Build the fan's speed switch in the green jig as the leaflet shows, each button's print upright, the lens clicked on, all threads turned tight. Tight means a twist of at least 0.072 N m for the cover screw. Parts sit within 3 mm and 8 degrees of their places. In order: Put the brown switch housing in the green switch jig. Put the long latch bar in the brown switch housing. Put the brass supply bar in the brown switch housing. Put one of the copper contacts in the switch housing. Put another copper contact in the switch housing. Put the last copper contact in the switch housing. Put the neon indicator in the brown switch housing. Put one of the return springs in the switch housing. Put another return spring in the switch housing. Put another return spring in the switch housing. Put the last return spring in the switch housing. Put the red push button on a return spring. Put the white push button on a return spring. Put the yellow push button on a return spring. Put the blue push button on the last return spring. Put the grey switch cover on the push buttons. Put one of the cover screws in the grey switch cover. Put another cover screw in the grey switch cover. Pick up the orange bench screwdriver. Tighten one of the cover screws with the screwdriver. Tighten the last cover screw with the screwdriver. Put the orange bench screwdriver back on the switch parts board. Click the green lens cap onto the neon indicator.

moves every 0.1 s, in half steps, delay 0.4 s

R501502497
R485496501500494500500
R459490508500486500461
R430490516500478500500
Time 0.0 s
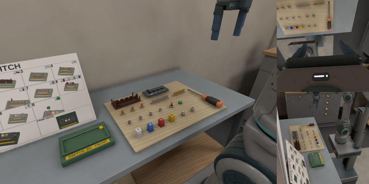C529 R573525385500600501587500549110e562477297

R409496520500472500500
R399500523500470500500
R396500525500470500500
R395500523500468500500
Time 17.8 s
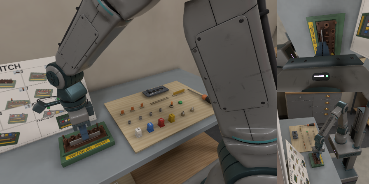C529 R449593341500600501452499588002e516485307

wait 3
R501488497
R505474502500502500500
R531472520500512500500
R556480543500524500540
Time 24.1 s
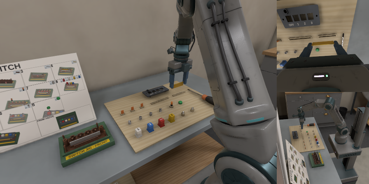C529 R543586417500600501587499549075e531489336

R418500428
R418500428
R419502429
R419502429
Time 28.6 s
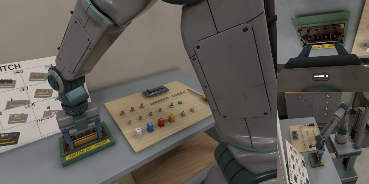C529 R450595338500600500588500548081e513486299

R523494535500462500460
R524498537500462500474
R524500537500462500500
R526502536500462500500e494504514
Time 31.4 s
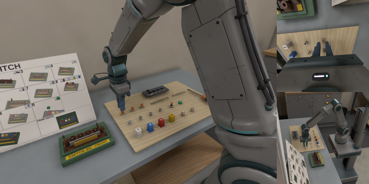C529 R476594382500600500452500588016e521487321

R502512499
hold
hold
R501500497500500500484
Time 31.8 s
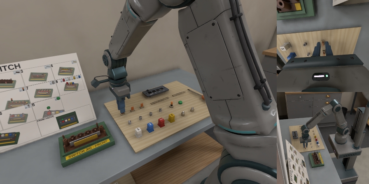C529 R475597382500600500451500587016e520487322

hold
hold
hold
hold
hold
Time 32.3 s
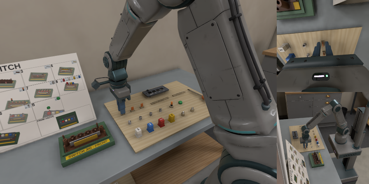C529 R475598382500600501451499587011e519488322

R502484499
R498464496
R490442485
R476432472
R452448451e495494473
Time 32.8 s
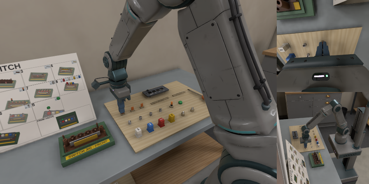C529 R475598382500600501451499587002e519488322

R433476431e478502475
R421494421
R420500420498500501500
R423502420
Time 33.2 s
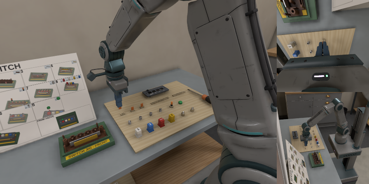C529 R473587379500600502451498587002e523485318

R424506422
R433518431
R447528444
R470528468
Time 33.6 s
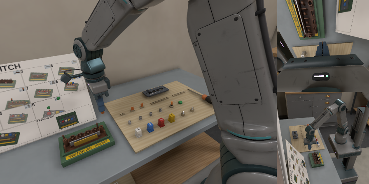C529 R457583363500600501451499587002e520485312

R489522488
hold
hold
hold
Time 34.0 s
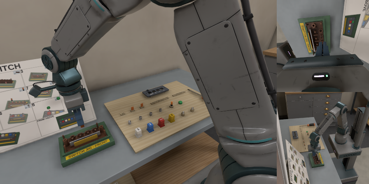C529 R443587349500600501451499587002e512488309

hold
R502506499
R502512499
R502514499
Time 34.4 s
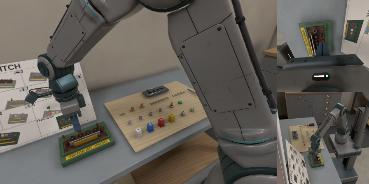C529 R441589347499600500451499587002e511488309

R501514497
R501514497
R502516499
R502510499
R502502499500502500500
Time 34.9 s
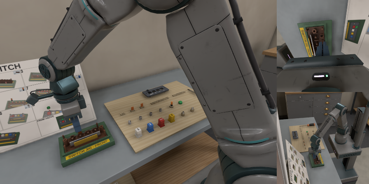C529 R441591347499600500451499587002e510489310

hold
hold
R501502497500500500510
R501502497500500500507
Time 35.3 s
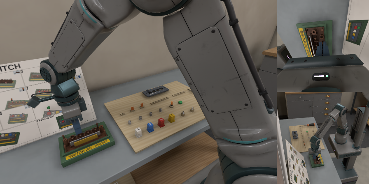C529 R441593347499600500451499587002e509489310

hold
hold
hold
hold
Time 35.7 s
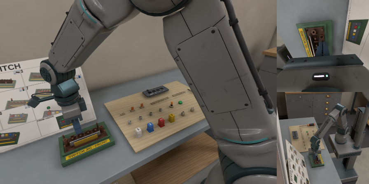C529 R441593347500600500452500588010e509490310

R502488499
R506474503
R530472523
R554480544500500500508
R574490561e527488513
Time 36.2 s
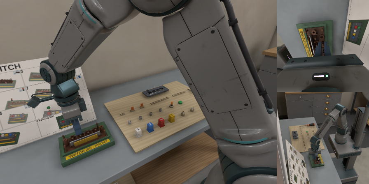C529 R441593347500600500452500588008e509490310

R581496566
R582500568
R584500571
R584500571
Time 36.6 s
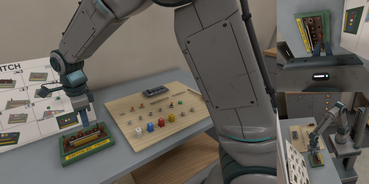C529 R449588354500600500452500588016e514487311

R583502570
R582506568
R579512565502500499500
R561526549
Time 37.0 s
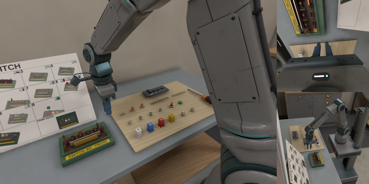C529 R466588370500600500452500588016e521485314

R539534532
R519524515
R506510503
hold
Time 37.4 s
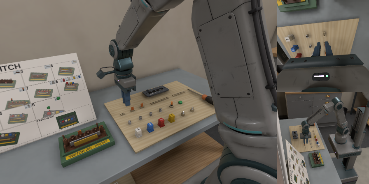C529 R483590385500600500452499588016e525484320

hold
hold
hold
R499508498
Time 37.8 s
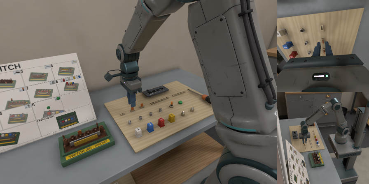C529 R487594388500600501452499588016e525486323

R500516500
R500522500
R502520499
R501512497
R501504497
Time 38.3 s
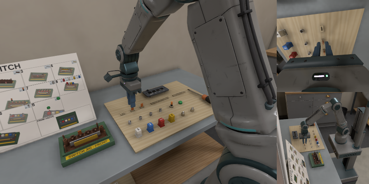C529 R486595388500600501452499588016e524486323

hold
R502502499501498502485
hold
R502500499500500500500
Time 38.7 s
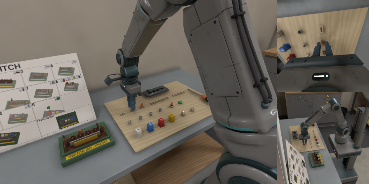C529 R486598388500600501452500588016e523487325

hold
hold
hold
R501484497
R500464496e503496487
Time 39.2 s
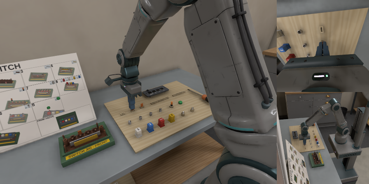C529 R486598388500600501451499587002e523487325

R492444488
R477436478
R456448458
R438472440
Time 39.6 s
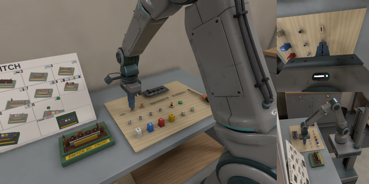C529 R486596388500600501452499587002e524486324

R428490431
R427498428
R427500428
R425502428
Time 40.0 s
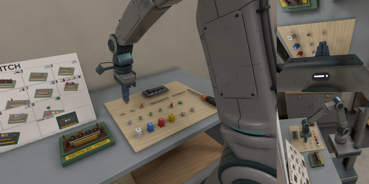C529 R480584381500600501452499587002e527484318

R426504430
R428506431
R439518439e456516489
R452528451
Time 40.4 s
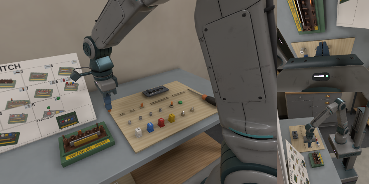C529 R463583366500600501452499587002e524483313

R472528472
R493520490
R502510499
R502504499
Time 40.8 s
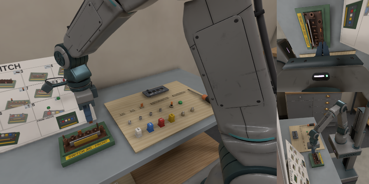C529 R449586352500600501451499587002e517485310

hold
hold
R502506499
R503510501498500501500
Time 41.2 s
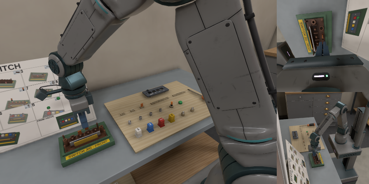C529 R447589350499600501452499587002e514487310

R503512501
R502512499
R501514497
R502514499
R502510499
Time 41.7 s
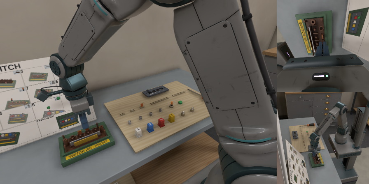C529 R447591350499600500452500587002e513487310

hold
hold
hold
R502500499500500500510
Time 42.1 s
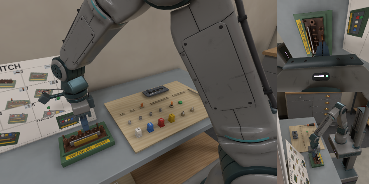C529 R447593351499600500452500587002e512488311

R502500499500500500507
hold
hold
hold
hold
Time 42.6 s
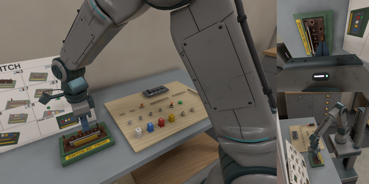C529 R447593351499600499452500587010e512488311

R501488497
R505476502
R528472519
R552480540500500500508
R569490555
R574496561
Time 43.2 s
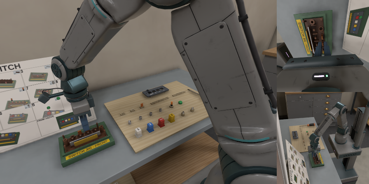C529 R447591350499600499452500587008e513488311

R578500563502500499500
R580502563
R580502563
R578500563
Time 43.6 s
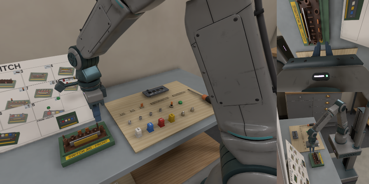C529 R458588360499600499451500587016e519485312

R578500563
R578502563
R577508562e499508530
R573514559e494512532
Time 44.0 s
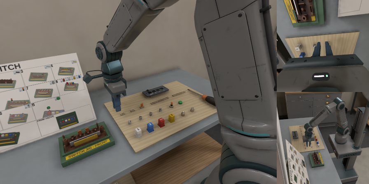C529 R475588375499600500451500587016e525484316

R554526544
R534534527
R516524510
hold
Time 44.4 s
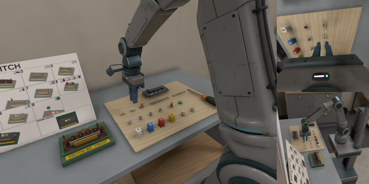C529 R491589389500600500451500587016e528484320

R501500497
hold
hold
hold
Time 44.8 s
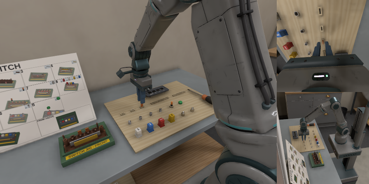C529 R497594394500600500451500587016e527486325

R502508499
R500516500
R500522500
R502522499
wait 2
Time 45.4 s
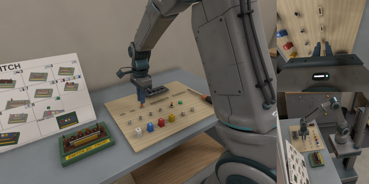C529 R497594394500600501451499587016e527486326

hold
R501502497500500500485
hold
hold
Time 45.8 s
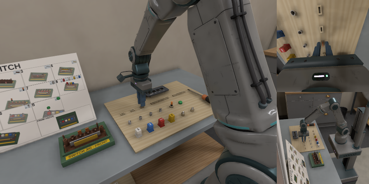C529 R497598394500600500451500587016e526487327

hold
hold
hold
hold
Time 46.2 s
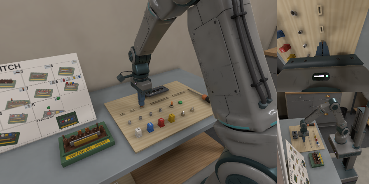C529 R497598394500600500451500587002e526487327

hold
R499502498
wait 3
R502484499
R499464498
R492440488
R479428477
R455442456
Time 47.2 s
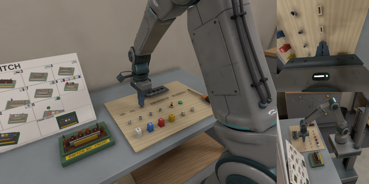C529 R497598394500600500451500587002e526487327

R431466436
R419488427
R418498423
R418502423
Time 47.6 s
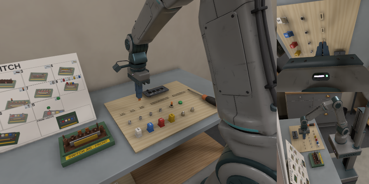C529 R494585391500600501452499588002e530484322

R416502424
R417502426
R419502427e460510484
R427508432
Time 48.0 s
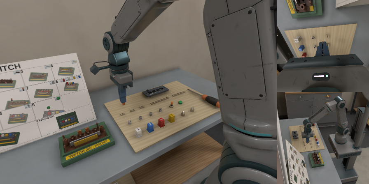C529 R477582375500600500452500587002e529482315

R438516442
R465522466
R489526488
R502528499
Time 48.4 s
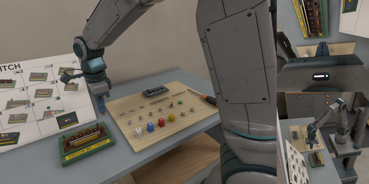C529 R459582359500600500451500587002e524483311

R503526501
R502516499
hold
hold
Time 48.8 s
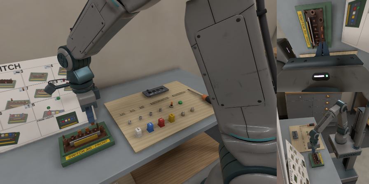C529 R452586353500600500452500587002e518485310

hold
R501506497
R502510499
R502512499
R501512497
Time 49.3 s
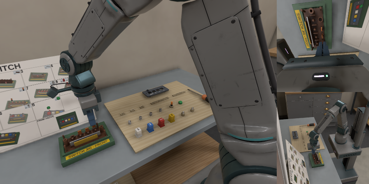C529 R452590354500600500452500587002e517486311

R501512497
R501512497
R502508499
hold
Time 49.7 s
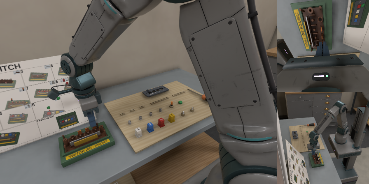C529 R452592354500600500451500587002e516486311

hold
R499502498500500500510
R499502498500500500507
hold
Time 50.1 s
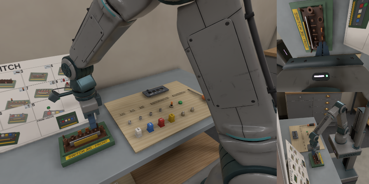C529 R452593354500600500451500587002e515487312

hold
R502502499
hold
hold
